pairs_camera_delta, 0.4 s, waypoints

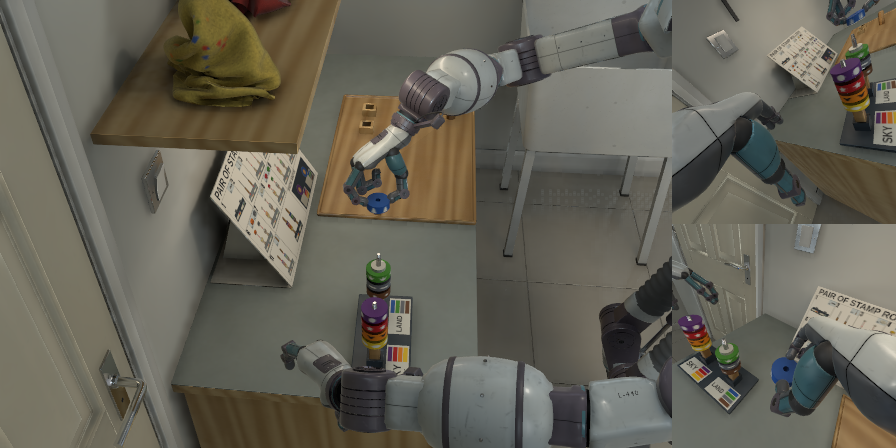R 90 -43 1567, 6 94 34, -98 12 -14, 25, tips 24 27 134, 25 88 135, 9 56 79. L -28 293 1288, -11 58 80, 58 69 -42, 119, tips 22 14 152, 30 -130 154, 6 -130 154. Base. Camera 1225, -4 -74 -67

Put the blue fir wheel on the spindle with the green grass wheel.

R: position x=-16 y=+70 z=-101 rotation rx=-0.6 ry=-7.9 rz=-6.6 grip=-15 thumb thumb_x=+1 thumb_y=+8 thumb_z=-3 index index_x=+1 index_y=-9 index_z=-3 middle middle_x=+0 middle_y=+0 middle_z=+0 | L: position x=+0 y=+0 z=+0 rotation rx=+0.0 ry=+0.0 rz=+0.1 middle middle_x=+0 middle_y=+0 middle_z=+0 | base forward=+0 left=+0 turn_left=+0.0
